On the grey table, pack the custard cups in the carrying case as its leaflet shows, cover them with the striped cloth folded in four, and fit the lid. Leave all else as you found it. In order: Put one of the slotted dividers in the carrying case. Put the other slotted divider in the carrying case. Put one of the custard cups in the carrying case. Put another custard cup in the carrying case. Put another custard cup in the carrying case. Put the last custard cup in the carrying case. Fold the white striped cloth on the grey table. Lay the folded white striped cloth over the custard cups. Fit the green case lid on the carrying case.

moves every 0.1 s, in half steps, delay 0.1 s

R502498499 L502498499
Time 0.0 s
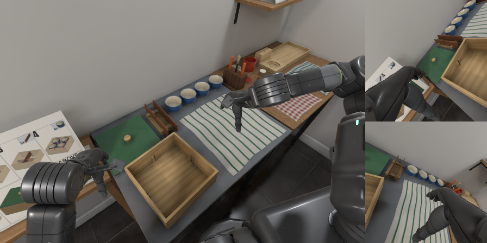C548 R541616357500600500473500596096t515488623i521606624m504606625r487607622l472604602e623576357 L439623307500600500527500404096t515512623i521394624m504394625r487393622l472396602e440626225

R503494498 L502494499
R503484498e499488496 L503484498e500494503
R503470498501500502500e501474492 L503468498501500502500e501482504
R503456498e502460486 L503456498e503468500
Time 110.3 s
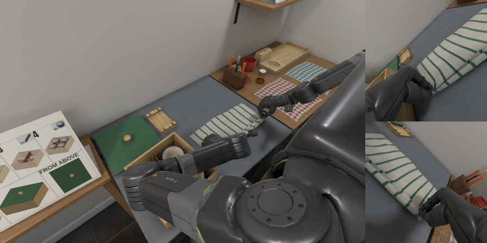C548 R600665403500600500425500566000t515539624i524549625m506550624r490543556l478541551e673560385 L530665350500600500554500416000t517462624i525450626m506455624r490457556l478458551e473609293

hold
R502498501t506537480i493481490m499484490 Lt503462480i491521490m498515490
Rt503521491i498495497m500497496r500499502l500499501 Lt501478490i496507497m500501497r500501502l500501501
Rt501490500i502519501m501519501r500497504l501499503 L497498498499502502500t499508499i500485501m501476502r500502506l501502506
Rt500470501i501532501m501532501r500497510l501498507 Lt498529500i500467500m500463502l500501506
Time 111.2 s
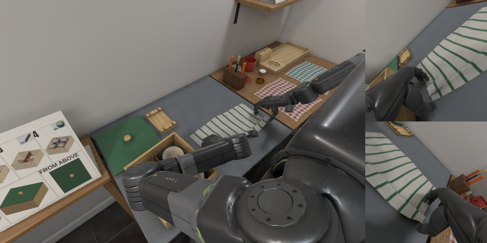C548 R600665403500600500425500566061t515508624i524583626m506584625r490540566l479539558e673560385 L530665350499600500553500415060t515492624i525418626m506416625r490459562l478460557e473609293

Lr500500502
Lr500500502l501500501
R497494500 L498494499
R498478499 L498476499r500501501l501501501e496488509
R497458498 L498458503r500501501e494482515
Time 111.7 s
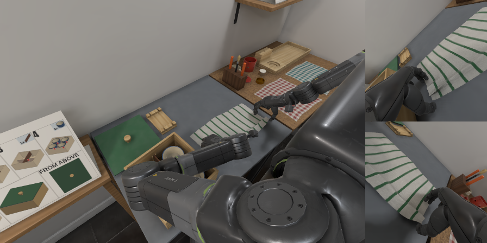C548 R600665403500600500425500566063t515508624i523585625m506586625r490540566l478539560e673560385 L530665350499600500553500415062t515492624i523415625m506415625r490459565l478460559e473609293

R488438493500498500500 L498442513e493476522
R472428487500494500500 L499442524500506500500
R450436483498482499500 L497454540500518500500
R432456484498472499500 L497474550500530500500
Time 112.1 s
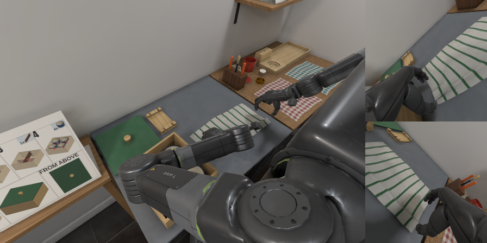C548 R598654402500600501424500565063t515508624i523585625m506586625r490540566l478539560e675553382 L530655352499600500552500414062t515492624i523415625m506415625r490460566l479461560e471604297

R419470481500466500500 L497488558498536499500
R415476476500462500500 L497496558500540500500
R415478461500462500500 L498498556501542498500e486462515
R423482447500466500500 L497500550501540498500
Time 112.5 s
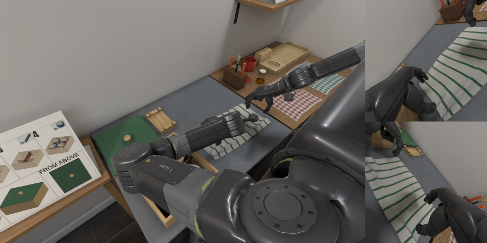C548 R583647398501600500411501546063t515508624i523585625m506586625r490540566l478539560e672559386 L530652363499600499530500405062t515492624i523415625m506415625r490460566l479461560e469598300

R438492433500474500500 L495498549501540498500
R456502432500480500500 L498498546500542500500
R473506447500482500500 L498498546500542500500
R485508466500480500500 L499498547501542498500
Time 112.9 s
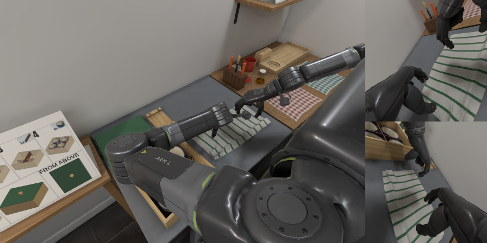C548 R570645386501600500404501528063t515508624i523585625m506586625r490540566l478539560e667570390 L529652374499600499502499400062t515492624i523415625m506415625r490460566l479461560e466591303

R494510478500474500500e492502507 L501500546501540498500e504464525
R494510481500468500500 L503500545500542500500
R495510484500464500500 L507500543500542500500
R495512484500462500500 L513502542501542498500
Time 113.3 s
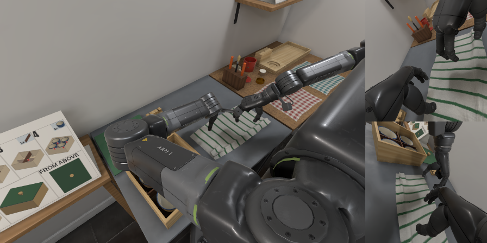C548 R568647381501600501401501510063t515508624i523585625m506586625r490540566l478539560e664573391 L530652383499600499473499404062t515492624i523415625m506415625r490460566l479461560e467583308

R495512484500460500500 L520504540501540498500
R496512485500460500500 L525504539502540501500
R497512488500460500500 L535506534502540501500
R498512489500462500500 L542506531503542500500
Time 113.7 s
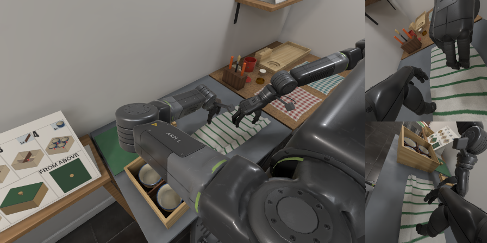C548 R567650378501600501401501483063t515508624i523585625m506586625r490540566l478539560e662574393 L534653392499600499446499416062t515492624i523415625m506415625r490460566l479461560e473578316

R498512489502462501500 L546508525501540498500
R498514489500462500500 L547508521500536500500e553544523
R498514489500462500500 L542508514500528500500e548544516
R499514492500466500500 L530506510500520500500e537532508
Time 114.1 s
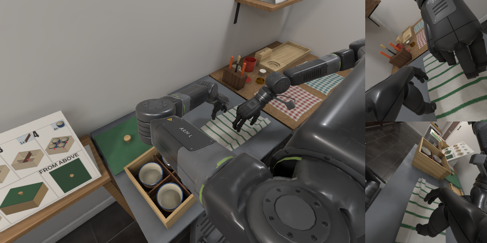C548 R567653376501600501410501457063t515508624i523585625m506586625r490540566l478539560e659577395 L543655398499600500425499433062t515492624i523415625m506415625r490460566l479461560e483583322

R499512492502474501500
R499508492500482500500
L500498497
hold
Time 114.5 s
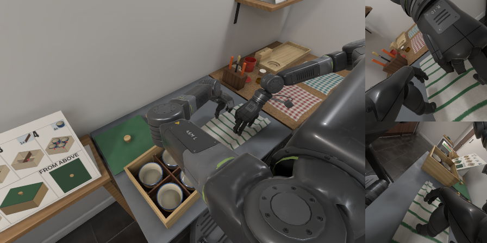C548 R567656375500600501419501441063t515508624i523585625m506586625r490540566l478539560e656579396 L547656400499600500420499440062t515492624i523415625m506415625r490460566l479461560e487587323

hold
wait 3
R501498498 L501496496
hold
hold
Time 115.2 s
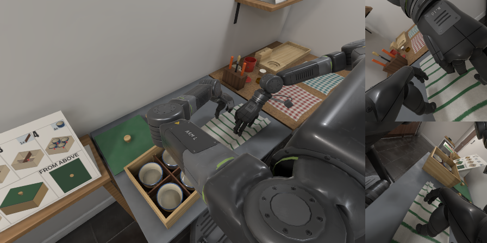C548 R567656375500600501420501440063t515508624i523585625m506586625r490540566l478539560e656580396 L547656400499600500420499440062t515492624i523415625m506415625r490460566l479461560e487587323

R500502497 L500500497
R501512496 L501512498e508518496
R501524496500498500500 L501524498501498498500e513534492
R502536494500496500500 L501536498e520548487
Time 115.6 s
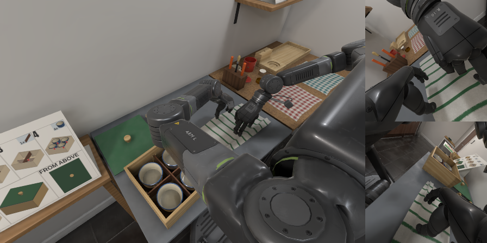C548 R567657374500600501420501440063t515508624i523585625m506586625r490540566l478539560e656580396 L547657400499600500420499440062t515492624i523415625m506415625r490460566l479461560e488588323

R502542494 L501542498501496498500e522548487
R501536496502498501500 L502538497e522536491
R501528496 L500528497
R500520497 L498520499
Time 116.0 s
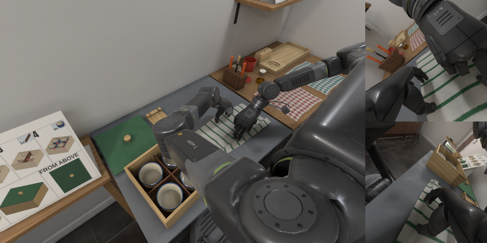C548 R568665374500600501421500438063t515508624i523585625m506586625r490540566l478539560e654584396 L548665400500600500421500438062t515492624i523415625m506415625r490460566l479461560e491597321

R500518497500500500500 L500518497
hold
R500502497
hold
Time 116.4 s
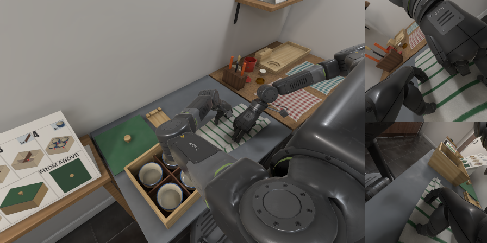C548 R568668374499600501421500438062t515508624i523585625m506585625r490540566l478539560e653585396 L547668400500600501421501438062t515492624i523415625m506415625r490460566l479461560e493599320

hold
R503502500t500507500i500495500m500495500 L498504496t500494500i500505500m500505500
R504502501 L495504494
R506502502 L493504492
R506502505t500505500i500495500m500495500 L492504494t500495500i500505500m500505500
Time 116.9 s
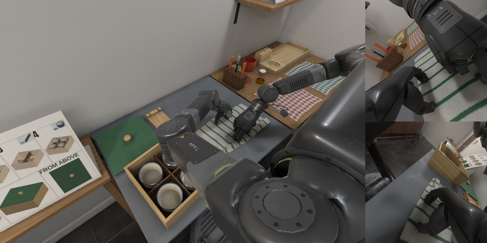C548 R568668374499600501421500438055t515512624i523582625m506582625r490540566l478539560e654585396 L547668400500600501421501438056t515489624i523418625m506419625r490460566l479461560e493599320

R506502505t500504500i500495500m500495500 L492504494t500495500i500505500
R506502505t500504500 L490504493i500505500m500504500
R508502503t500503500i500495500m500495500 L490504493t500495500i500505500m500504500
R508502503t500503500i500495500m500496500 L490504493i500505500m500504500
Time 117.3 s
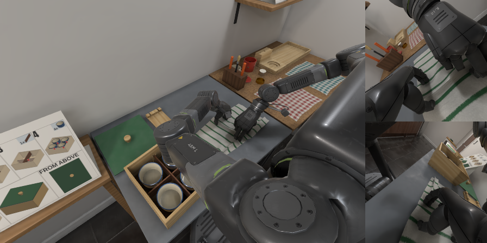C548 R569668375499600501421500438045t515517624i523578625m506578625r490540566l478539560e654584395 L546668399500600501421501438047t515485624i523422626m506423625r490460566l479461560e492599319

R506502505t500503500i500495500m500496500 L492504491t500496500i500505500m500504500
R506502505t500503500i500495500m500496500 L492504491t500496501i500505500m500504501
R508502503i500495500m500496500 L490504493t500496501i500506500m500504501
R508502503t500503500i500495500m500496500 L490504493t500496500i500506500m500504500
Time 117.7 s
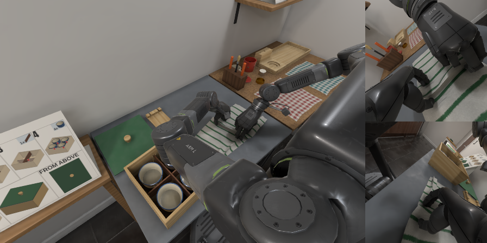C548 R570668376499600501421500438037t515521624i523573625m506573625r490540566l478539560e655584395 L545668398500600501421501438038t515480624i523427626m506428625r490460566l479461560e490599319

R508502503i500495500m500496500 L490504493t500495500i500506500m500505500
R508502503t500503501i501495500m500496500 L492504491t500495500i500506500m500505500
R508502503t500503501i501495500m500496500 L490504493i500506500m500505500
R508504503t500503500i500495500m500495500 L490504493t499496500i500507500m500505500
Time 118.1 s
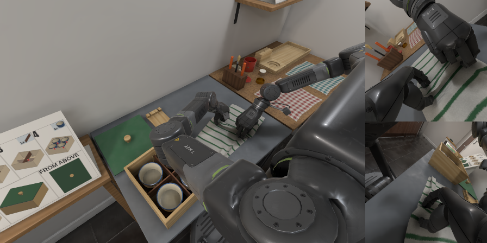C548 R571668377499600501421500438029t515525624i524568626m506568625r490540566l478539560e656583395 L544668397500600501421501438026t516474625i524433626m506434626r490460566l479461560e489599318

R508504503t501504500i500494500m500495500 L490504493t499495500i500507500m500505500
R509504504t501504500i500494500m500495500 L490504493t499495500i500508499m500505500
R509504504i500494499m500495500 L489506492t499495500i500509499m500505500
R509504504t500504500i500493499m500495500 L489506492t499495500i500509499m500506500
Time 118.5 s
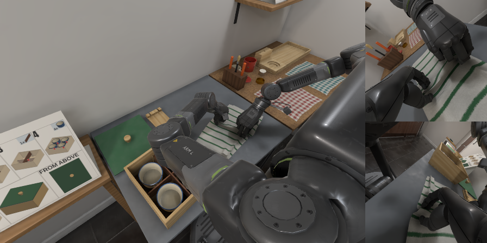C548 R572668377499600501421500438019t515529624i524564626m506563625r490540566l478539560e656582395 L543668396501600501421501438015t516469625i524439626m506439626r490460566l479461560e488599317

R509504504t500504500i500493500m500495500 L489504492t499495500i499508499m500506500
R509504502t501504500i500495500m500495500 Lt498495500i499508499m500506500
R507504500t501504500i500494500m500495500 L491506496t498495500i499508499m500506500
Rt501505500i500493499m500494499 Lt498494499i499508498m500506499
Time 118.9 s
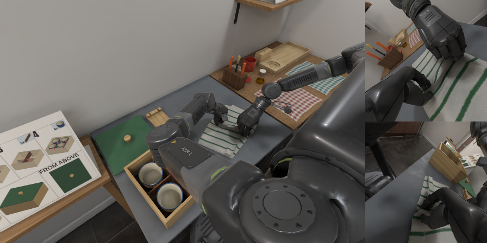C548 R573668378499600501421500438010t514533624i524558626m506559626r490540566l478539560e657582395 L542668395501600501421501438005t517465625i524445627m506445626r490460566l479461560e487599316

Rt501505500i500493499m500494499 Li499503499m500507499
Rt501506500i499498499m500498499 L491506496t499489497i498508497m500506497
Rt501507499 Lt500474490i495516494m499512493r500500498l500500498
Rt501508499 L492506497t503461480i493523490m498518488r500500497
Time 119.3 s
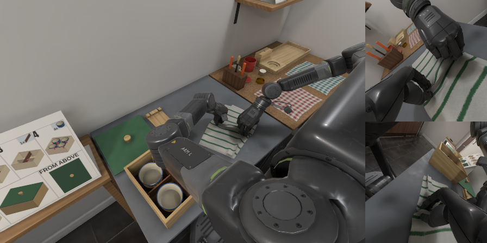C548 R573668379499600501421500438006t514536625i524555626m506557626r490540566l478539560e657581395 L542668395501600501421501438003t517464625i525445627m507448626r490460566l479461560e487599316

Rt502507498i499495499m500495499r500500499 Lt504458476i492525488m497520487l501500497
Rt504521492i498487496m499488495r500501498l501500498 Li493525488r500500497
Rt506535482i496480491m499481490r500500497 Li492524489r500500497l501499497
Rt507539477i494477489m498479488r500500497l501500497
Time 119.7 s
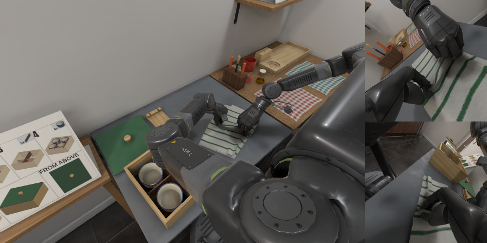C548 R573668379499600501421500438001t513539624i524554626m506556626r490540565l479539559e657581394 L542668395501600501421501438000t517462625i525447626m506448625r490460562l479461557e486599316

R505500496r500500497 L494500498t504459477r500500497l500500498
R504486498t509538478r500500497l501500497 L494488498l500500498
R504470498r500500497 L493472500r500499497l500500498
R502452497i494480490r500500497l500500498 L493452500l500499498
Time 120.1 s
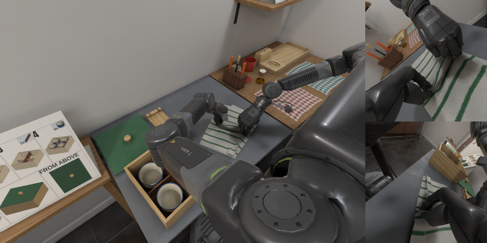C548 R573667379499600501421500438000t513540624i525552625m507555625r490540561l479539556e658581394 L542667395501600500421501438000t517463625i524448626m506448625r490460559l479460554e486599316

R502446494r500501497l500500498 L494446498r500499498l500499498
R502452494l500500498 L495452496r499499498e482470507
R502466497r500501498l500501498 L496466499l500499499
Rr500501498 L496482499r499499499
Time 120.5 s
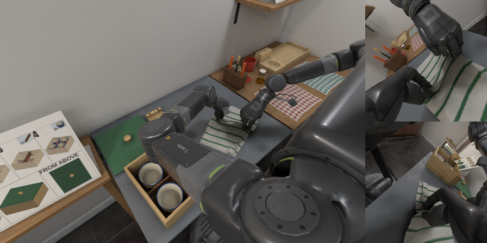C548 R573657378499600501421500438000t513541624i524552625m507556625r490541558l479540553e660576394 L542657395500600501421501438000t517463625i524448626m506448625r490459556l478459551e482593317

Rl500501499 Lr500498499
Rr500501499l500501499
Rr499501499
Rl500501499
R501488496r499501499 L496488499
R498470496r500501499 L496472505
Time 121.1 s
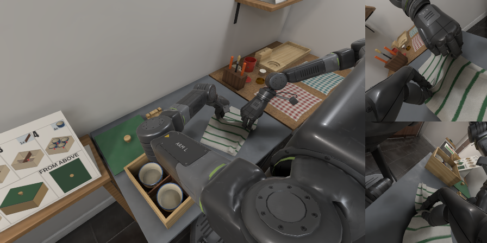C548 R573656379499600501421500438000t513541624i524552625m507556625r490542556l478541551e660576394 L542656395500600500421501438000t517463625i524448626m506448625r490457556l478458551e482593317

R491448496498498499500 L497446510500498500500
R485424496498496499500 L499422514500496500500
R481406496498494499500 L500404517500494500500
R479398494498494499500 L500396517499492502500
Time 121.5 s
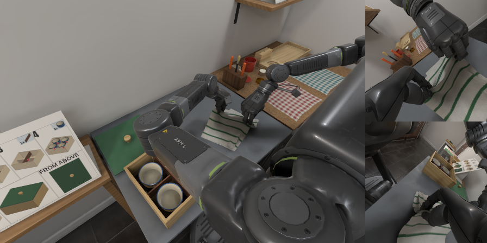C548 R571645378500600500423500437000t513540624i524552625m507555625r490543556l478542551e661573394 L542645398500600500422501437000t517463625i524448626m506448625r490457556l478458551e481589318

R474400488498494499500 L496396512499492502500e493438520
R464402481500494500500e474490521 L486402502e484438508
R451412465e456500529 L471412486500496500500
R437430450500498500500e437512537 L452430464
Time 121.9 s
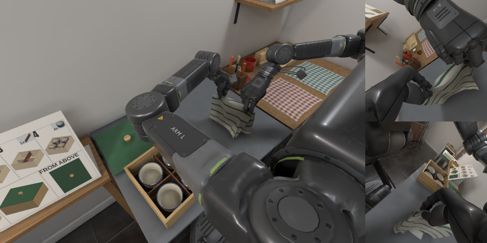C548 R565625376500600500425500433000t513540624i524552625m507555625r490543556l478542551e659570397 L540625400499600500425499434000t517463625i524448626m506448626r490457556l478458551e478577321

R428452436 L437452445
R423470427 L426470432
R421482423 L421480425
R422486421 L421486423
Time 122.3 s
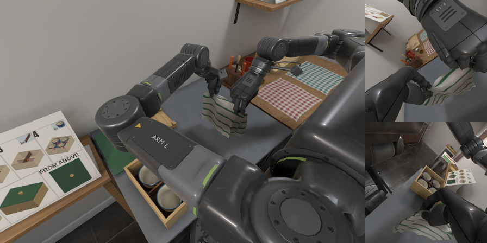C548 R551616363500600500426500433000t513540624i524552625m507555625r490543556l478542551e642575405 L527616389500600500426500433000t517463625i524448626m506448626r490457556l478458551e467572311

R422486421500500500500 L423488422
R422488421 L425490421e447492410
R426490422 L426490422
R435494426 L433494427500500500500
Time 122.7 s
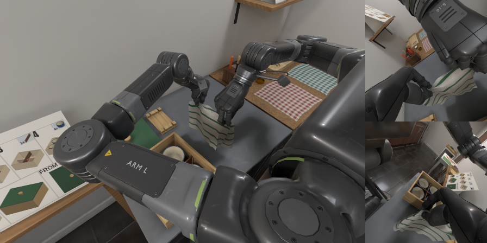C548 R535614348501600500426500433000t513540624i524552625m507555625r490543556l478542551e616581409 L511614373500600500426500433000t517463625i524448626m506448626r490457556l478458551e455572294

R443498429 L442498431
R448500433 L448500433
R452502434 L452502434
R452506434 L452506434
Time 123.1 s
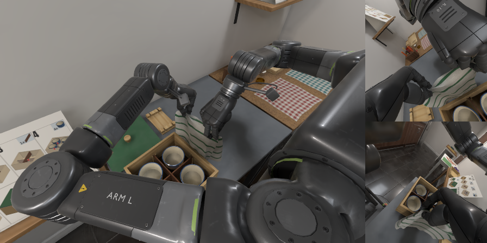C548 R522614332501600500426500433000t513540624i524552625m507555625r490543556l478542551e589584405 L498614358500600501426500433000t517463625i524448626m506448626r490457556l478458551e447572273

R453510437e421506468 L453510437e489496424
R453516439 L452516441
R452524444 L452526444
R453534449 L454536448
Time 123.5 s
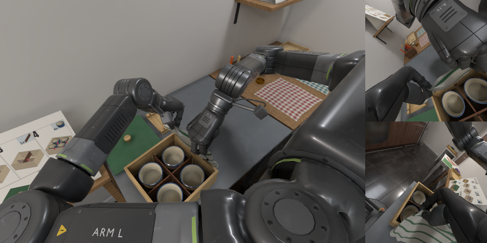C548 R513617321501600500426501433000t513540624i524552625m507555625r490543556l478542551e577585400 L489617347500600500426500433000t517463625i524448626m506448626r490457556l478458551e446571261

R457542455 L455542453
R460548460 L457548460
R465552463 L464552465
R468556469 L468554469
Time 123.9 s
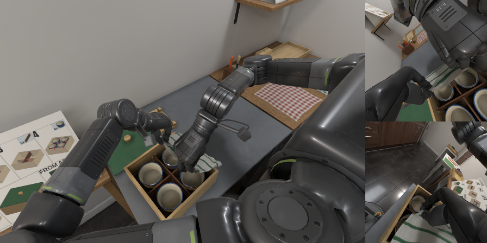C548 R503626312501600500426501433000t513540624i524552625m507555625r490543556l478542551e567590392 L479626337500600500426500433000t517463625i524448626m506448626r490457556l478458551e447574249

R472556471 L472556471
R475556474 L474556475
R477554478 L477554478
R480552480 L480552477e504504485
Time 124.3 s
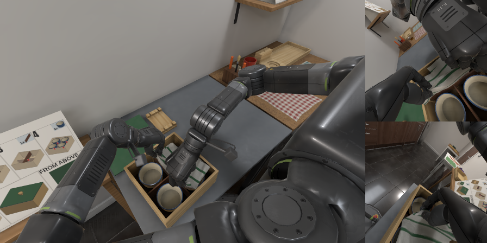C548 R497638306501600500426500433000t513540624i524552625m507555625r490543556l478542551e563597385 L473638332500600500426500433000t517463625i524448626m506448626r490457556l478458551e448577243

R481546478 L481546478e504504485
R478538479 L478538479
R477528478 L477528478
R477520478 L477520478
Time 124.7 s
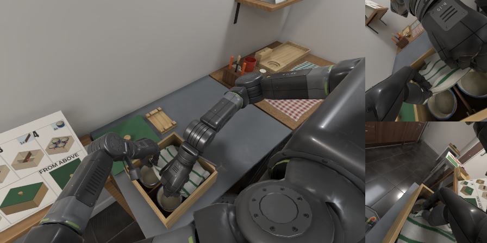C548 R492647302501600500426500433000t513540624i524552625m507555625r490543556l478542551e561601379 L468647327500600500426500433000t517463625i524448626m506448626r490457556l478458551e449578240

R482510481 L482510481
R493504490 L493504490
hold
hold
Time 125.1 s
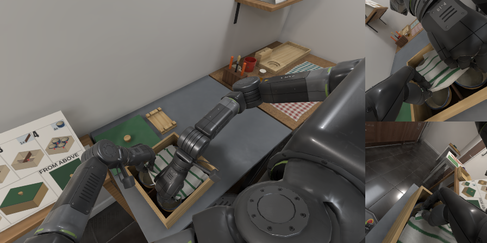C548 R489650299500600500426500433000t513540624i524552625m507555625r490543556l478542551e558603374 L465650324500600500426500433000t517463625i524448626m506448626r490457556l478458551e450579238

hold
R502498501
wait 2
R503498502 L503498502
hold
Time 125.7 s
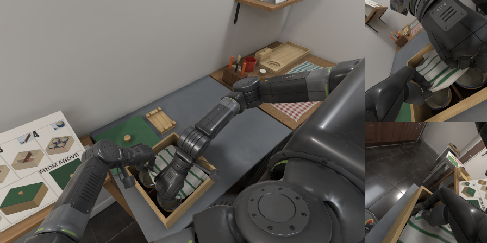C548 R489650299500600500426500433000t513540624i524552625m507555625r490543556l478542551e558603374 L465650324500600500426500433000t517463625i524448626m506448626r490457556l478458551e450579238

hold
hold
Rt508537479 Lt504459477
Rt506528485i496487493m498487492r500499502l500499501 Lt502470485i496514493m499511492r500501502l500500501
R503498500t503506496i499502498m499500497r500499503l501498505 Lt500495496i500493500m500493498r500502506l501501504
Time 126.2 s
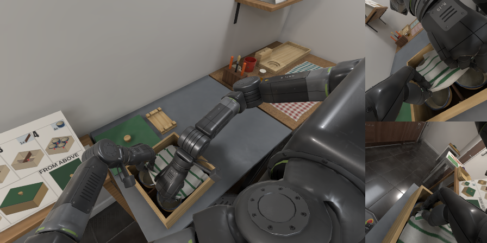C548 R489650299500600500426500433000t513540624i524552625m507555625r490543556l478542551e558603375 L465650325500600500426500433000t517463625i524448626m506448626r490457556l478458551e450579238

Rt502489500i500513500m499510500r500498508l500499505 Lt498516499i501478500m500482499r500502505l501502507
Rt503485501i501515500m500512500r500499505l501498507 Lt498522500i499479500m499479500r500502508l500501504
Rt503483502i500515500m500512501 Lt498524501i499481499m499480501r500501505
Rt501491501i500506500m500505500r500500502 Lt499511501i498492499m500490501r500501504l500500502
